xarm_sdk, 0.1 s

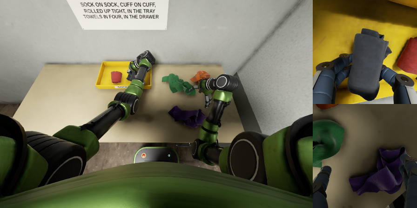R 466 -275 938, 0 0 -100, -79 -61 0, 126, tips 0 -75 145, 12 74 147, -12 74 146. L 719 178 864, 18 25 -95, -7 97 25, 20, tips 0 18 146, 12 -18 147, -12 -18 147. Base. Head 0 63. Camera 98 -1 1573, 45 0 -89, 0 -100 0
right.set_servo_cartesian([466.3, -275.0, 937.9, 179.9, 0.0, -52.5])
right.set_gripper_position(850)
right.move_thumb(0.0, -74.9, 145.3)
right.move_index(11.5, 74.3, 146.6)
right.move_middle(-11.5, 74.1, 146.5)
left.set_servo_cartesian([718.9, 178.0, 864.5, 165.5, 11.4, -178.5])
left.set_gripper_position(132)
left.move_thumb(0.0, 18.4, 146.1)
left.move_index(11.5, -18.2, 147.0)
left.move_middle(-11.5, -18.4, 146.8)
base.move(0.0, 0.0, 0.0)
head.move(0.0, 63.0)

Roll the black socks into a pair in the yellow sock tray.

right.set_servo_cartesian([466.3, -275.0, 937.9, 180.0, -0.1, -52.5])
right.move_thumb(0.0, -75.1, 145.7)
right.move_index(11.5, 74.2, 146.6)
right.move_middle(-11.5, 74.2, 146.4)
left.set_servo_cartesian([719.2, 166.0, 857.3, 172.6, 11.7, -178.6])
left.set_gripper_position(112)
left.move_thumb(0.0, 16.0, 145.2)
left.move_index(11.5, -16.9, 146.7)
left.move_middle(-11.5, -16.9, 146.4)
base.move(0.1, -0.1, 0.0)
head.move(0.1, 63.0)
